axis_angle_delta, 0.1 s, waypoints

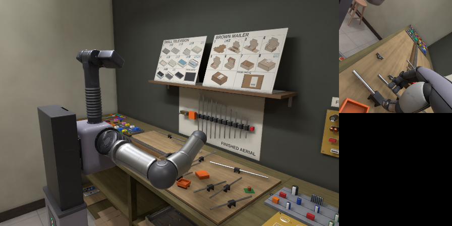R 352 -229 78, 0 5 -100, 7 100 5, 20, tips 13 23 104, 20 56 105, 5 56 105, -8 34 56. Base. Camera -330 -982 572, 62 75 -22, 77 -63 0

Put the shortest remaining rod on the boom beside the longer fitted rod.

position: 0.0 0.3 -2.4; rotation: 0.37 0.07 -0.93 0.8; gripper: 2.0; thumb: 0.0 0.0 0.0; index: 0.0 0.0 0.0; middle: 0.0 0.0 0.0; ring: 0.0 0.0 0.0
base: 0.0 0.0 0.0
